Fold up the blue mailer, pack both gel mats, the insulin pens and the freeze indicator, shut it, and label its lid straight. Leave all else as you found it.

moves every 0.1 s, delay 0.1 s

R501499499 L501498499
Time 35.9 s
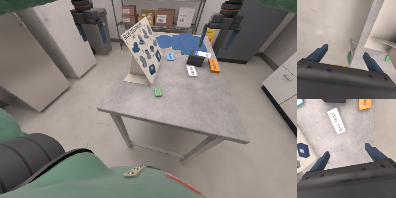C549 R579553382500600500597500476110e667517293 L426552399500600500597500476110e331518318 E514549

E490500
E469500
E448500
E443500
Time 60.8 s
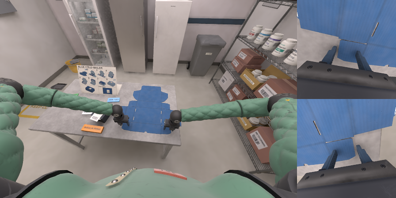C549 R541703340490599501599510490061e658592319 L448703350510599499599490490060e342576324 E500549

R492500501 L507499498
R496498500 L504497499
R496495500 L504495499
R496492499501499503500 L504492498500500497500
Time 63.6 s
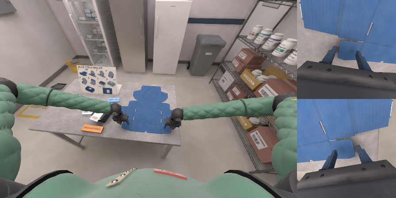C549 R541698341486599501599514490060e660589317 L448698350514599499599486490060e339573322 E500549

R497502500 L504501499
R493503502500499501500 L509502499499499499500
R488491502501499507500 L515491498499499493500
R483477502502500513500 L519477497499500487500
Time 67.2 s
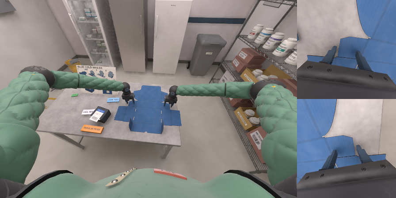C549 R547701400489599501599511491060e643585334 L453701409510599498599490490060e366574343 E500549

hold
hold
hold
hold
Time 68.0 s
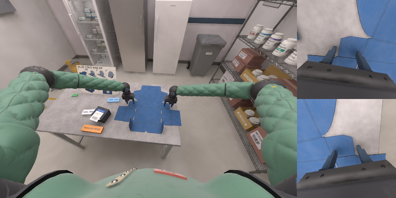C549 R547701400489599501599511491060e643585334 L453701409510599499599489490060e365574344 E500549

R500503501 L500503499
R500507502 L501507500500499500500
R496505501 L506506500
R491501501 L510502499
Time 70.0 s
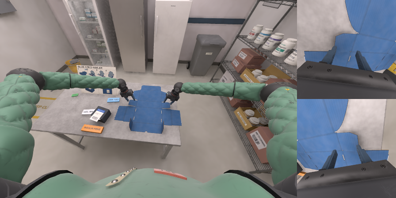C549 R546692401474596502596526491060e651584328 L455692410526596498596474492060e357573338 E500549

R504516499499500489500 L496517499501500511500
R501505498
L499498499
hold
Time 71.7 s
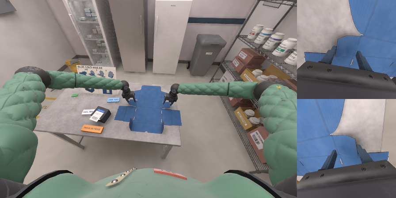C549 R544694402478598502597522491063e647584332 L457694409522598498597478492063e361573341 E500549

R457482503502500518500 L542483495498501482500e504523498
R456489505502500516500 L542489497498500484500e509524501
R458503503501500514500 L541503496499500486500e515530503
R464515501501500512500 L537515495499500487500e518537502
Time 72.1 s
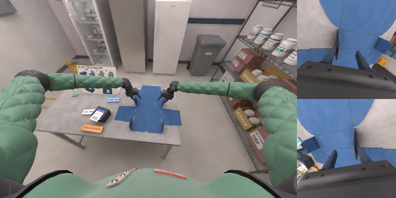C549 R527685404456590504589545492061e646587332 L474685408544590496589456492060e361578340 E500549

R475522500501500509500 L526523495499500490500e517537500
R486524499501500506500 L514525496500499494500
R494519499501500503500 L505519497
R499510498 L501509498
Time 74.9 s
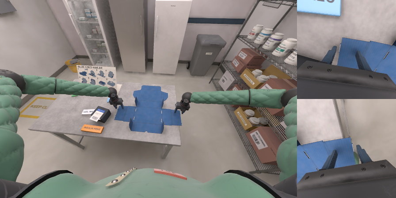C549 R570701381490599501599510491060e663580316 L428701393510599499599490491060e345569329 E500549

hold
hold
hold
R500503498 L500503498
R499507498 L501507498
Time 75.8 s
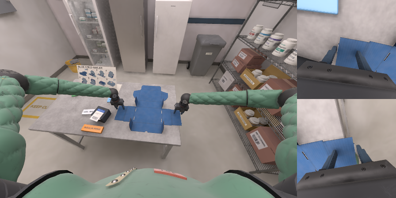C549 R568703381491600501599509492060e662582318 L430703393508600499599492492060e347570331 E500549

R497493499 L503494499
R497491499 L503492499
R496490499500500501500e495498506 L503491498
R496490499e495498506 L503490498
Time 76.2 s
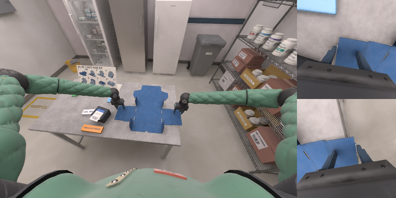C549 R568702381492600501599508492061e662581318 L431701393508600500599492492061e347569330 E500549

R495489499500500503500e498498503 L504489499500501497500
R494487499500500506500 L505487499499501494500
R491481500501500512500 L508480498499500488500
R487476500502500517500 L512475497499500483500e486504485
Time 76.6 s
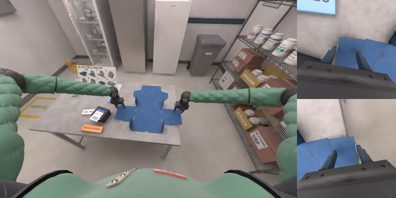C549 R567697381489599501599511491061e663579317 L431698393511599499599489491061e345568329 E500549

R484474500502500519500 L516473497498500480500e486507484
R482475499502500520500 L517476497498500479500e488512485
R483480500502500521500 L516481497498500480500
R489484501502500519500 L511484498499500482500
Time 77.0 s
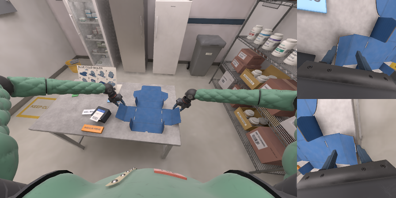C549 R563687382465594503593535492061e670577309 L436687393535594497593465492061e337568321 E500549

R512496499501500507500 L490496501500500492500
R531510496500500496500e504498494 L470510502500500503500
R527528496499500489500e494502509 L474529501501500510500e510504511
R512540497499500488500e483511522 L487540500501500512500e520508522
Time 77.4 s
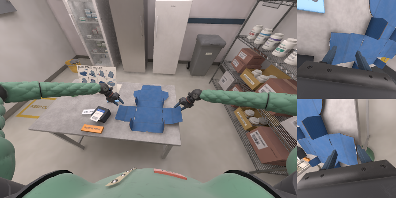C549 R567686381455589504589545492060e674578302 L432686393545589496589455492060e333571315 E500549

R503530499499500492500e485512519 L495529500501500508500
R501509500 L499509500
hold
hold
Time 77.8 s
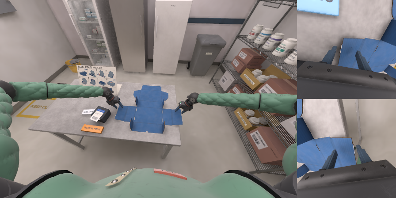C549 R570698381465594503593535492060e670580306 L429698393534594497593465492060e337573319 E500549

hold
hold
R500500501 L500500500
R499500501
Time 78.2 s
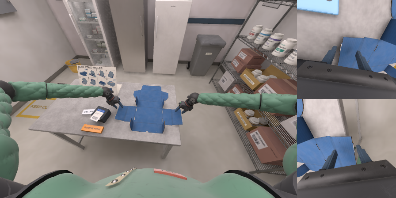C549 R570697381466594503593535492060e671580307 L429697393534594497593465492060e337573320 E500549

hold
L499499499
hold
hold
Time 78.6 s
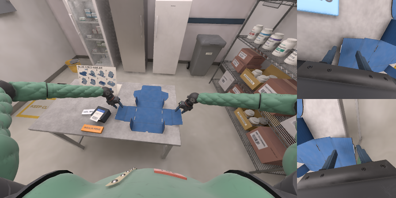C549 R570698381466594503593535492060e670580307 L428698393534594497593465492060e337573319 E500549

R501503500500500502500 L505503499500500499500
R500506501501500503500 L510506499500500497500
R497504501501500504500 L511503499499500495500
R493496500500500506500 L509495499499500494500
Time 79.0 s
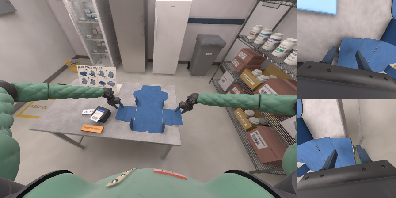C549 R570699381463593503593537492060e670581307 L431699393536593497593463492060e338575320 E500549

R493482500501500511500 L507483498499500490500
R493471499502500514500 L506471498499500485500e491507487
R488470499502500512500 L511470497500500487500
R485478499501500508489 L514478497500500493490
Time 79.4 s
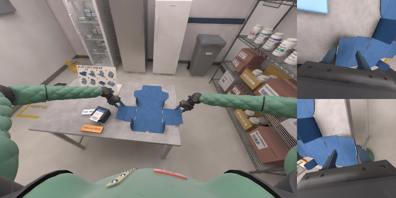C549 R567693382450587505586550492061e673582301 L434693393550586495586450493060e334577315 E500549

R484494501500500504500 L516494498499500496500
R485509502500500503481 L515509499499500497486
R485516501e487513515 L514517499
R486513500e488509515 L514513498500500499500
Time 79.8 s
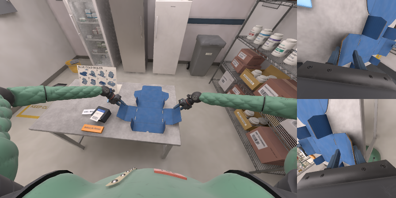C549 R561690383443582505582557493040e672584303 L440690393557582495582443493040e335579316 E500549

R485491500501500503500e493504509 L514492497500500497500
R484471499501500506500e499499502 L516471496500500494500
R480461499501500508500 L521461496500500492500
R473462500501500508500 L527462496500500491500
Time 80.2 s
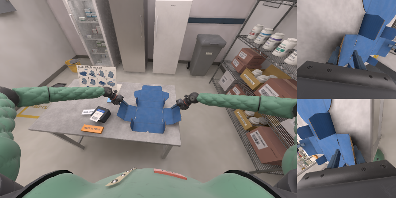C549 R555688382439579505579561493041e671584303 L446688391560579494579439493041e336580315 E500549

R467468502501500508500 L531468496499500492500e507502508
R465474504500500507500 L534474497499500493500e511501513
R463481504500500505500 L537481497500500495500
R461487503e480503527 L539488496500500498500
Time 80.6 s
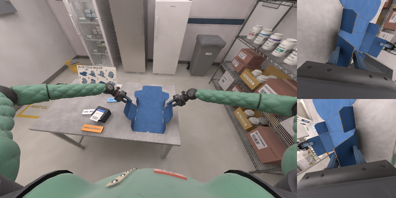C549 R542674384431572506572569494041e670584307 L459674391569572494572431494040e337579318 E500549

R459494502500500498500 L540495495500500502500
R459500502500500494500 L541503494500500506500
R461508502499500493500 L539512495501500508500e537493537
R468512502499500493500 L532515496501500507500e535493533
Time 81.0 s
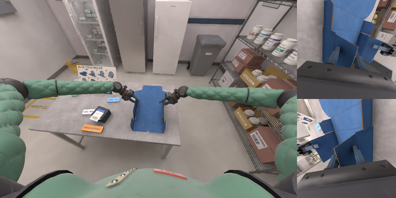C549 R524672386433574506574567494041e660583320 L477671390567574494574433493042e345577328 E500549

R497502499500500495500 L501505498500500505500
R529489495e515492486 L470490501
R546486492500500499500e524490476 L453486501501500501500
R548491491500500497510e522491477 L450492500501500504509
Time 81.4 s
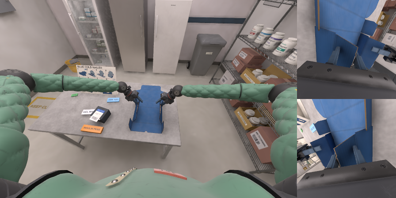C549 R523673384439579505579561493041e657580321 L478673388561579495579439493041e349571330 E500549

R545490494499500493500e517487483 L453491502500500507500
R541483498499500489520 L459483504500500510520
R532470499499499487500 L468470504501500513500
R524461498498500486500 L475461503501500515500e500464503
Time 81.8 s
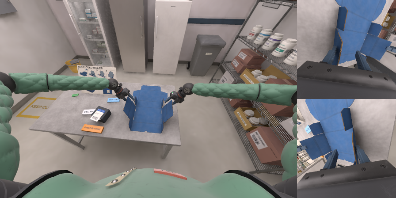C549 R543668384447585505585553493060e667573314 L459668391553585495584447493060e339565324 E500549

R512472498499500490500 L487472500501500510500e503475505
R504488498
L499499498
L500498500
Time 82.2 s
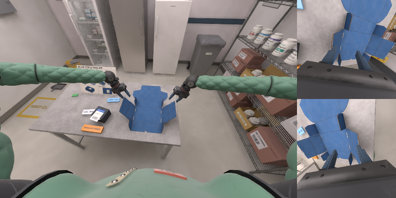C549 R549657383459591504591541492060e669565312 L452657391541591497591459492060e338553323 E500549

hold
hold
R493499489502491498540 L512500486503511502540
R487500480504481496540e490499514 L524502475505521504540
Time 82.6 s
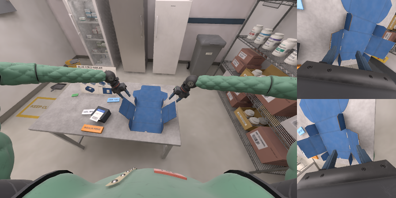C549 R549657383460591504591541492060e669565312 L452657391541591497591459492060e338553323 E500549

R486502476504477495540e486499518 L531505474506525505540
R486502477504477494531e487498518 L532509477506526505526
R486502477504477494500e486500518 L533514483506526505500
R485501477504478495500e485500518 L533518489506525505500
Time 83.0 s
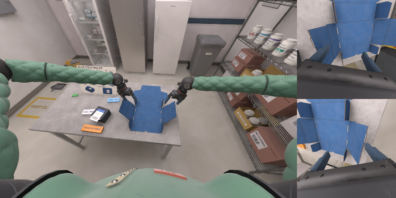C549 R543658374466594497591534524110e666564317 L464660382532594492584467457106e346553332 E500549

R486503477504478495500e485500518 L532520494506525505500
R486504476505477494500e484500519 L532522496506525505500
R487505477504478494500e483502519 L531522498506524505500
R487507477504478495500e482502519 L531522497506525505500
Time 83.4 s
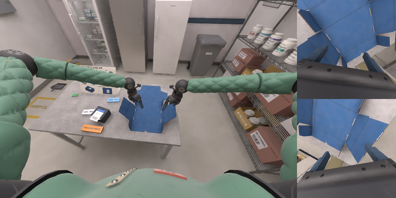C549 R537660364475597494580524555110e661563323 L478669379521597490564478426110e362556344 E500549

R488510478504478495500e483504518 L528524498506525505500
R490511479504477495500e480503519 L527526498506525505500
R491514480504478495500 L522530498506525505500
R492516481505478494500 L516533498506525505500e540517515
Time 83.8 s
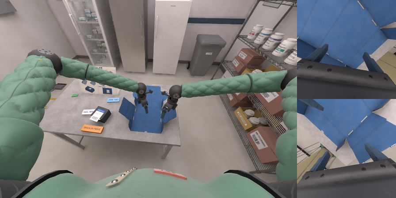C549 R532665355485599493557514581110e654564330 L492681378509599492532490406110e382560355 E500549

R492519482505477494500 L511536498506525505500e539518513
R494519484504478495500 L507534499506523504500e532518509
R495521485504478495500 L504528498504514502500e522518505
R495524487504481495500 L500518499
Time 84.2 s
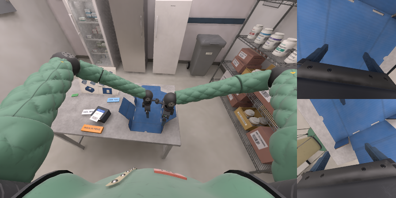C549 R530673348495600497527505596110e646566336 L497697378500600499495499400110e397566360 E500549

R495537489502488497500 L499513498
R497543493e484525507 L499509499500500500500
R500531500e490517504 L500508499e504514499
R500507510501500500500 L500510499e500520497
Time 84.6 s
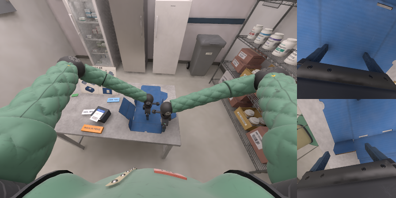C549 R528689343500600499509501600110e639574341 L498703378500600500491500400110e400570361 E500549

R501491515 Le500519497
R501482516 L499511499
R500486512
hold
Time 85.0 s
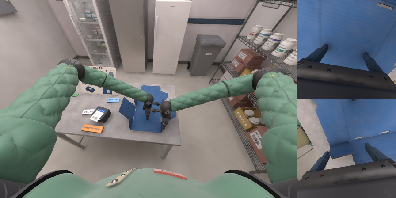C549 R529688350500600500508500600110e639572343 L498704379500600500491500400110e399573361 E500549

hold
hold
R501490516
R502482531
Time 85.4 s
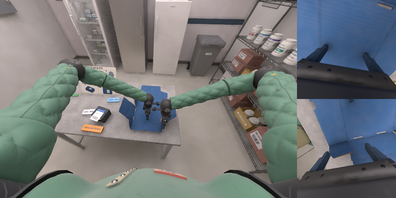C549 R529687351500600499508501600110e639571343 L498704379500600500491500400110e399573361 E500549

R501484540
R500491541502501500485e491492507
R498498538e488495509
R498505532502500500470
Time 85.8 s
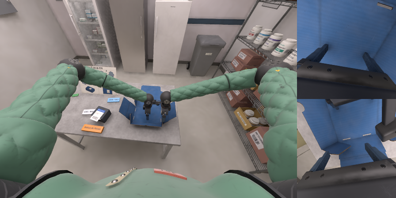C549 R529681365500600498509502600110e638566344 L498704380500600500491500400110e399573362 E500549

R500509525
R500508517
R498497505
R496487495 L498506499500500500460
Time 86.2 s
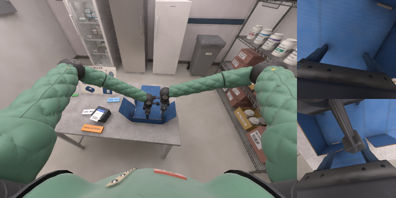C549 R529684376500600499509501600080e635567346 L498703379500600500491500400110e399573361 E500549

R497489495 L492486501500500500460
R498495497 L485462503500500500460e481476497
L481444505500500499460e474464495
R494497498501500499530 L480444507500500500460e476465494
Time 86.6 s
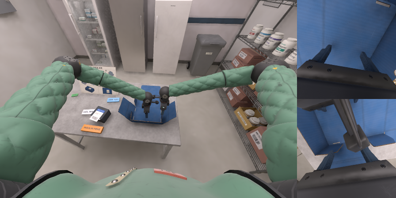C549 R528681374500600499509501600080e635565344 L494696379500600500491500400080e393567359 E500549

R474499498e475506515 L475456521500500500460e478475494
R452503500e457511525 L472470537500500500460e484486493
R445515501500500500500e449520526 L471483547500500500467e490496494
R446527501e448528522 L471490553e495502498
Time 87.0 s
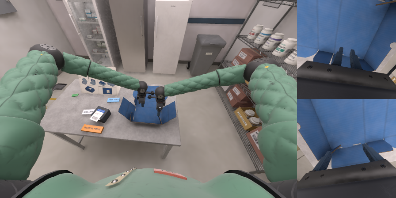C549 R518681375500600500509500600108e626567351 L484677389500600500491500400015e383554356 E500549

R455537500e452533516 L473499552e500509501
R464540498e458534511 L476505551e506514502
R480532496e472527505 L478509551e511519504
R494521497 L480509548e515522506
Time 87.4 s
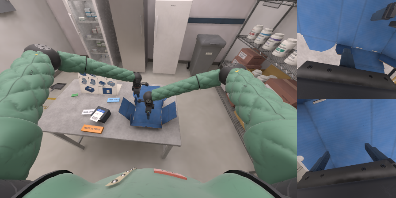C549 R498696374501600499509501600110e607578357 L474677411500600500491500400000e382555354 E500549

R501511498 L489505526
R501509498 L497501507
R501508499
R501509499
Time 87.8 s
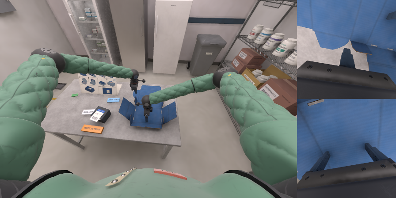C549 R496703373500600500509500600110e603583357 L467680425500600500491500400000e383559355 E500549

R501510499
hold
hold
hold
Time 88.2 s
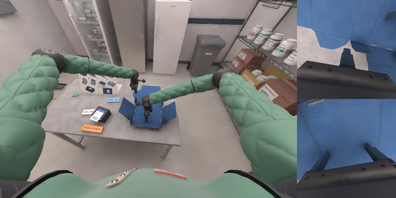C549 R496704375500600500509500600110e603584358 L467680426500600500491500400000e383559356 E500549

L500522498
L500540495e515531504
L500531490
L499507488
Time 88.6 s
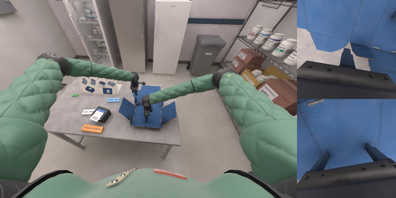C549 R496703375500600500509500600110e603584358 L467689425500600500491500400000e385565357 E500549

L498489484503500500500
L498479480507500499500
L498478472509500499500e482482493
L497479465509500499500e480482491
